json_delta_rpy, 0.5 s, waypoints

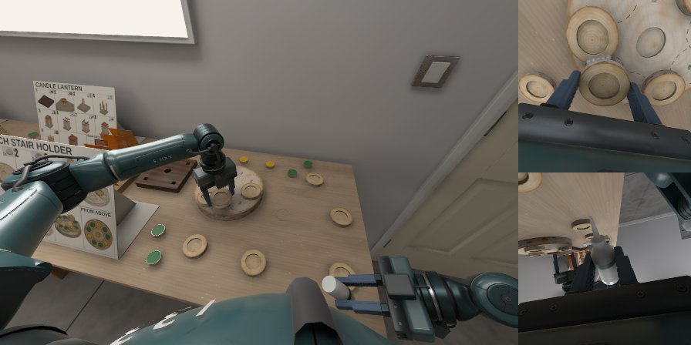R 258 -113 124, 0 86 -50, -100 -1 0, 28. L 479 218 75, 0 -1 -100, 71 -71 0, 69. Base. Head 12 42. Camera 111 17 540, 72 15 -67, 20 -98 0

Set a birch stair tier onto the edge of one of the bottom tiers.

{"right": {"position": {"x": 0.1, "y": 0.3, "z": 0.1}, "rotation": {"roll": -0.4, "pitch": -0.2, "yaw": -0.6}, "grip": 0.00}, "left": {"position": {"x": -0.8, "y": 0.7, "z": -4.9}, "rotation": {"roll": 0.0, "pitch": -0.3, "yaw": 0.2}, "grip": 0.50}, "base": {"forward": 0.0, "left": 0.2, "turn_left": 0.0}, "head": {"pan": 0.4, "tilt": -0.1}}
